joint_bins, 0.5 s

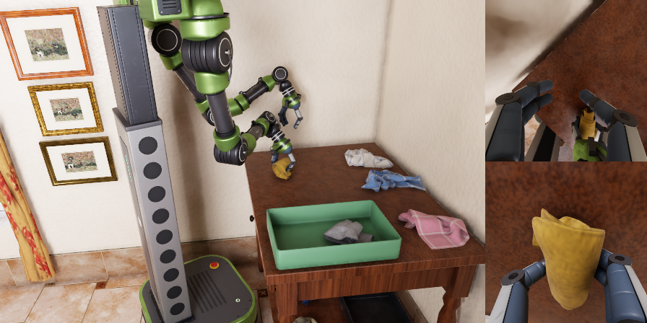R joints -38 10 84 -46 -99 -88, 481 -21 783, 5 -9 -99, -51 85 -10, 13, tips 0 -13 139, 12 18 143, -12 18 143. L joints -7 22 96 29 -95 125, 609 122 932, 3 11 -99, 37 -93 -9, 40, tips 0 29 145, 12 -28 147, -12 -28 147. Torso joints 629. Base. Camera -327 -1252 1542, 39 81 -43, 89 -46 -5

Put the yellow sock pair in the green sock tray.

127 129 126 126 128 129 93 128 107 135 128 143 131 128 144 132 128 128 128 128 128 128 81 128 128 128 128 128 128 128 128 128 128 128 128 128
